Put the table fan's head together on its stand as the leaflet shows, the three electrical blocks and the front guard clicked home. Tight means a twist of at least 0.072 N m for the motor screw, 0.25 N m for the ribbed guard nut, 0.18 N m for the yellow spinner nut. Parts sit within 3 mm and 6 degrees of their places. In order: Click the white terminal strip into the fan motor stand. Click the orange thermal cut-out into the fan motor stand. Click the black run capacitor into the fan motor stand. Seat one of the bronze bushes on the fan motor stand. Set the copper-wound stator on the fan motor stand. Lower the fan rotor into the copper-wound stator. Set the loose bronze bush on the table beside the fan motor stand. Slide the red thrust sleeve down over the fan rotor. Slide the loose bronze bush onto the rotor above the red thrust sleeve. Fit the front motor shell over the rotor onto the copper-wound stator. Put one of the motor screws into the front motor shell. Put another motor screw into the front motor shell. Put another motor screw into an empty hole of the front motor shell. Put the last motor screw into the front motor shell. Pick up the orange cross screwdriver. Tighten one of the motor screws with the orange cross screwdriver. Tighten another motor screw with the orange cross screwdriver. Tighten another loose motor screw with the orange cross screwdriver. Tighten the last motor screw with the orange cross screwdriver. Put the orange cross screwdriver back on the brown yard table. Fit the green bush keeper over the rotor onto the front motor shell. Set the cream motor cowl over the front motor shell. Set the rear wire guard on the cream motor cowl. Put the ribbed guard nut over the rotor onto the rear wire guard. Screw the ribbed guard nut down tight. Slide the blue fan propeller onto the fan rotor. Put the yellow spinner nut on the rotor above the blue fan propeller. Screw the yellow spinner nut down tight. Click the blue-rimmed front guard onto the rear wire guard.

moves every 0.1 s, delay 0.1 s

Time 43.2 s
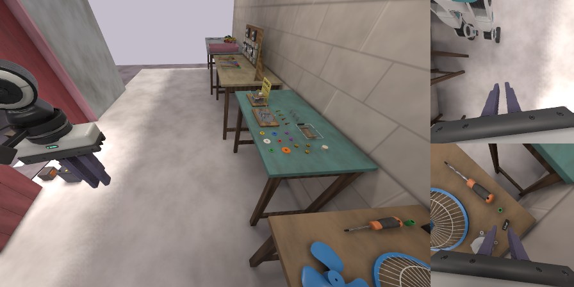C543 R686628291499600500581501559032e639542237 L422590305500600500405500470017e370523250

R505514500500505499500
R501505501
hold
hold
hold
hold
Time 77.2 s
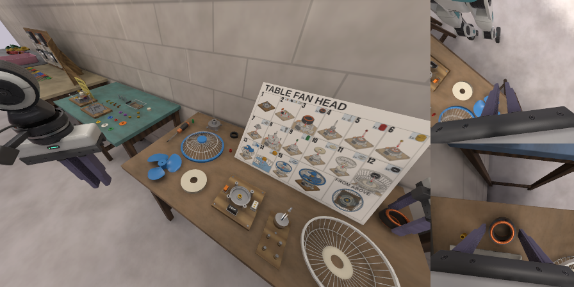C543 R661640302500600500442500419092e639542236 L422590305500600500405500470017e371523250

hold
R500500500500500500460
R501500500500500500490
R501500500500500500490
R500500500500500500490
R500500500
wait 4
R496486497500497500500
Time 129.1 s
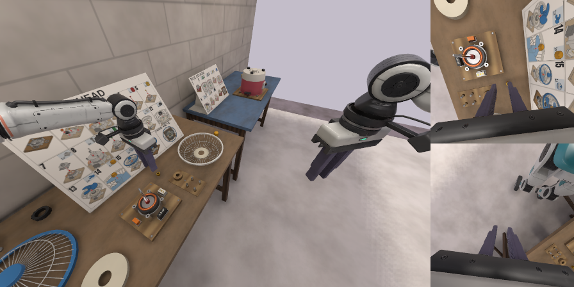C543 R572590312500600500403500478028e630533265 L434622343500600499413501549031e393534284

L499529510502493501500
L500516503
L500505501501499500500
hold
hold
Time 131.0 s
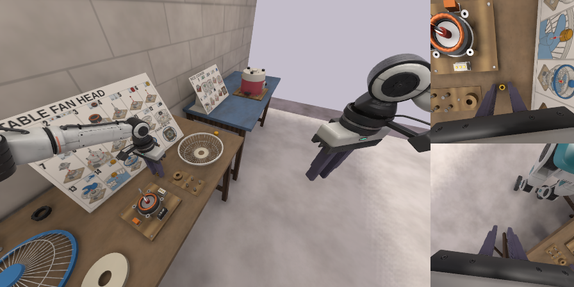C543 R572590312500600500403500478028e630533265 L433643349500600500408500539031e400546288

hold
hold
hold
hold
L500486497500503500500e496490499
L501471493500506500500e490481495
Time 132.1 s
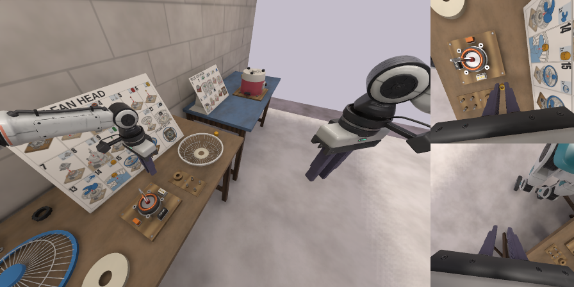C543 R572590312500600500403500478028e630533265 L435622337500600501417499556014e391535282

L505462465499513500500
L505462465499513500500
L504463465498512500500
L504468467498511500500
L504476470499509500500
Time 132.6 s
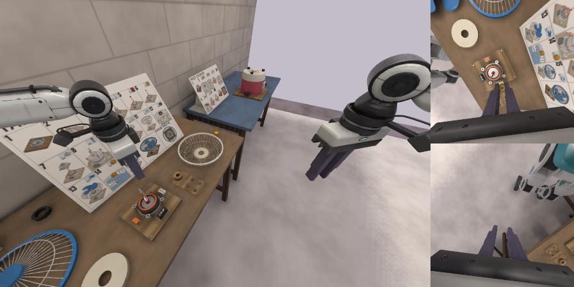C543 R572590312500600500403500478028e630533265 L438601319500600501432499573014e382526271

L503490478499507500500e494493490
L502503487499505500500
L501507495
hold
hold
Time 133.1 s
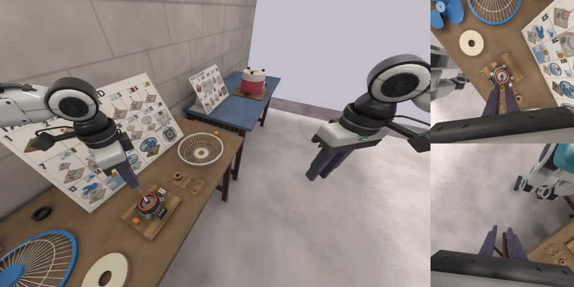C543 R572590312500600500403500478028e630533265 L439598310500600500439500579014e379524266

hold
hold
L500500500
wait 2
L501509500
L501518500
L501525500
L500525500
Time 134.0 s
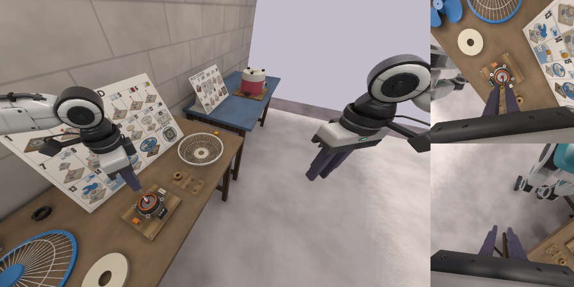C543 R572590312500600500403500478028e630533265 L439604310500600500439500579014e379525267

L500521500
L500514500
L500507500
L500502500
hold
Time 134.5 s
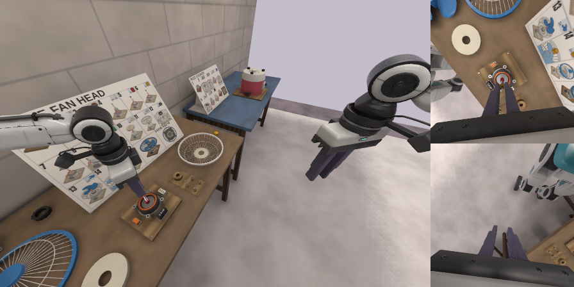C543 R572590312500600500403500478028e630533265 L439612310500600500439500579014e379529268

hold
L500506500
L500513500
L500519500
L500522500
L499521500e502505503
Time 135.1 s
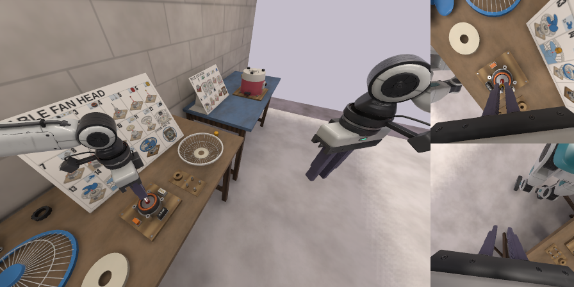C543 R572590312500600500403500478028e630533265 L439617310500600500439500579014e379531269

L500518500
L500513500
L500509500
L500505500
hold
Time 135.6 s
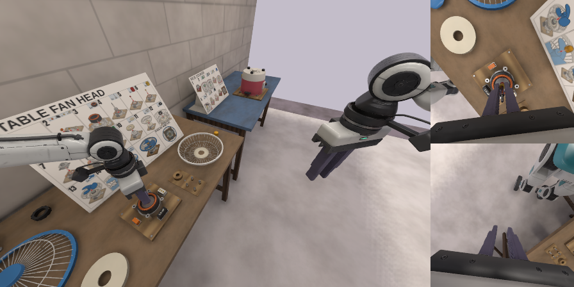C543 R572589312500600500403500478028e630533265 L439625310500600500439500579014e380534271

hold
hold
L500500500500501500510
L500500500500501500508
hold
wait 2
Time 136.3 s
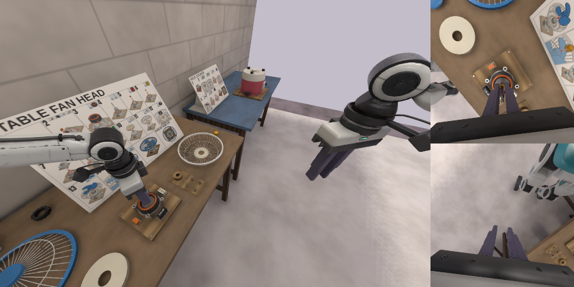C543 R572589312500600500403500478028e630533265 L439625310500600500440500580015e380534271

hold
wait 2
L500484500
L500466500
L500454500
L498452499500499500500e496482491
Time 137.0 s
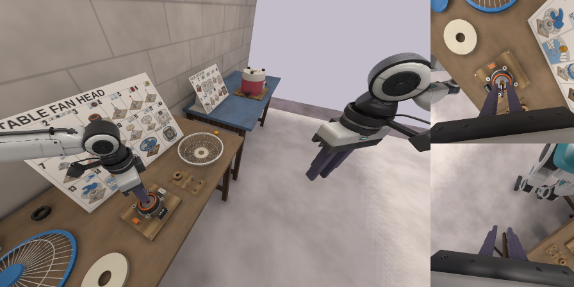C543 R572589312500600500403500478028e630533265 L439616310500600500440500580022e379530268

L490460497499494500500e492484486
L479472493499489500528
L465487489500484500500
L456499486500482500500
L452506485499481500500
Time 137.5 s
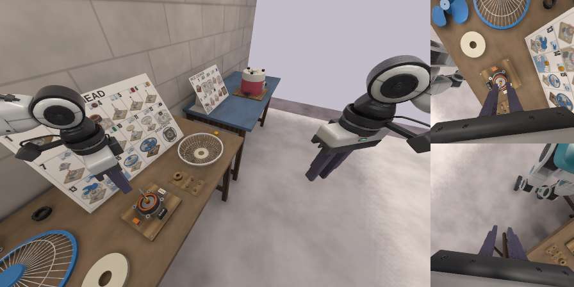C543 R572590312500600500403500478028e630533265 L430601307500600501428500570022e373527258

L451508485499481500500
L452508485500481501500
L452508484500481501500
L452508485500481501500
L452508485500481501500
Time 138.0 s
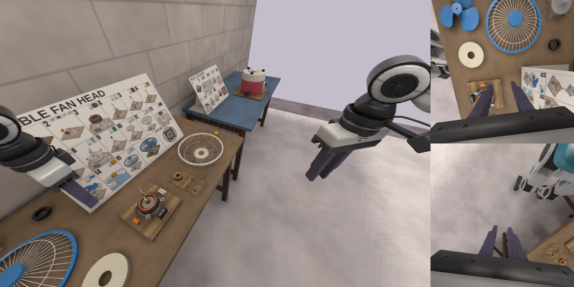C543 R572590312500600500403500478028e630533265 L404604299501600500408500540050e365536234

L452508485500482500500
L452508485500482500500
L452508485499481501500e502512474
L452508485499481501500e503513478
L452508485500481501500
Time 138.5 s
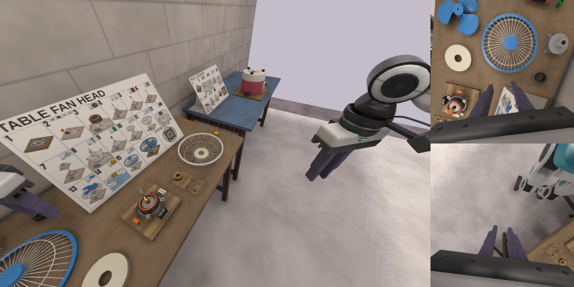C543 R572590312500600500403500478028e630533265 L378609290501600500400501505050e364542216

L452508486500481501500
L452508485500481501500
L452507485500482501500
L452508484500482501500
L452508485500481501500
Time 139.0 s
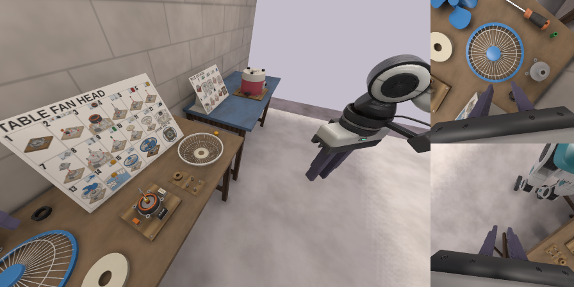C543 R572590312500600500403500478028e630533265 L352613281500600500405500470050e366546207

L452508486500481500500e500502502
L452508486500481500500e499502506
L454512486500481501500
L458516487500483502500
L471520492500487501500
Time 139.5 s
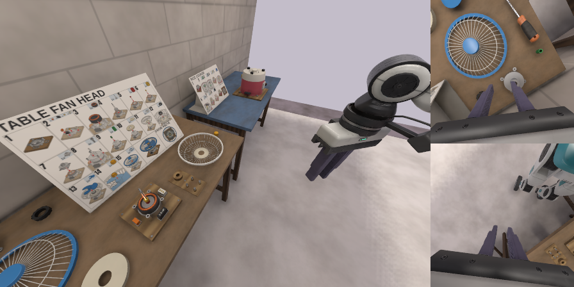C543 R572590312500600500403500478028e630533265 L326618273501600500422501438050e365546209

L484521496500490501500
L494513499
L499504500
hold
L500500500500500500500
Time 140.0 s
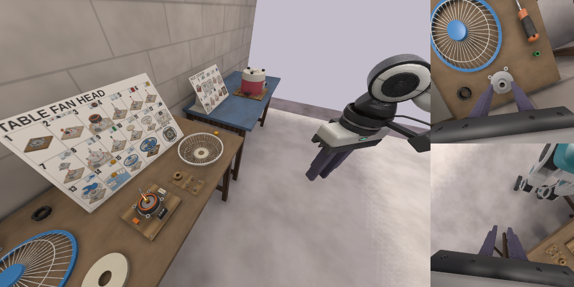C543 R572590312500600500403500478028e630533265 L317626270500600500432500427050e365544213

hold
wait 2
L499512502
L497524503
L497526502
L499519501
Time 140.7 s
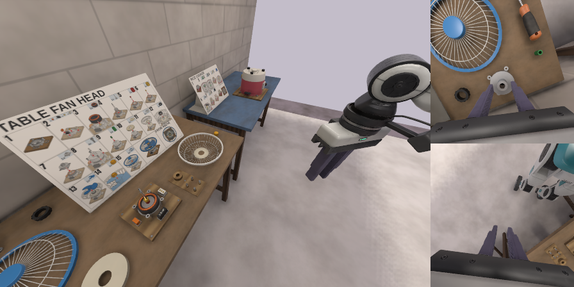C543 R572590312500600500403500478028e630533265 L317631271500600500432500427050e364544216

L500510500
hold
hold
L500500500500500500460
L500500500500500500460
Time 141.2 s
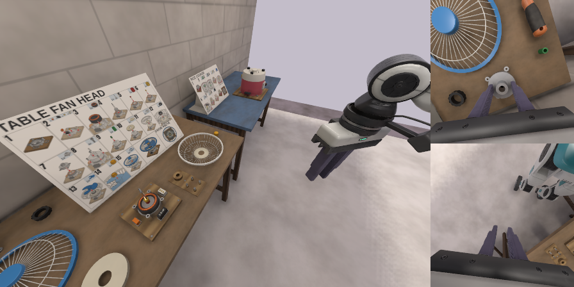C543 R572590312500600500403500478028e630533265 L316636271500600500432500427050e364543218

L500500500500500500460
L500500500500500500462
hold
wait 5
L505485501500504500500
L511471503500509500500
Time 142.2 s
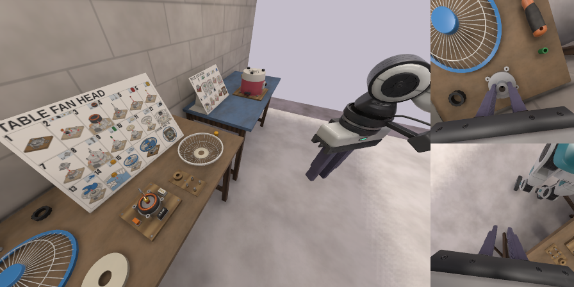C543 R572590312500600500403500478028e630533265 L317636271500600500432500427030e364543218

L524466507500513500500
L537469511500516500500
L545474514500518500500
L548479515499519499500
L550483515499519499500
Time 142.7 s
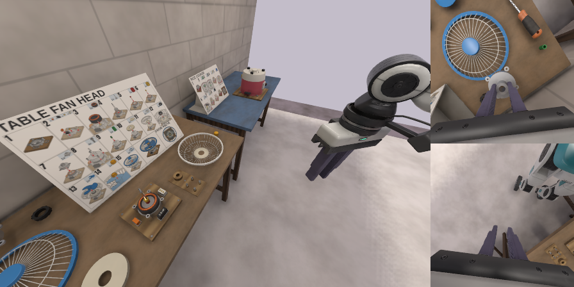C543 R572590312500600500403500478028e630533266 L337618277499600500412499452030e365545208

L551485516500518499500
L552486516500518499500
L552487516500519499500
L551487516500519499500
L551487515499518499500
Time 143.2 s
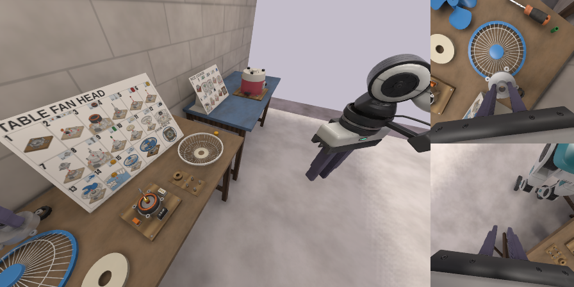C543 R572590312500600500403500478028e630533265 L364610286499600501401499486030e365543211

L552486516499518499500
L551487516500518499500
L551486516500518499500
L551486515500518499500
L551486515500519499500
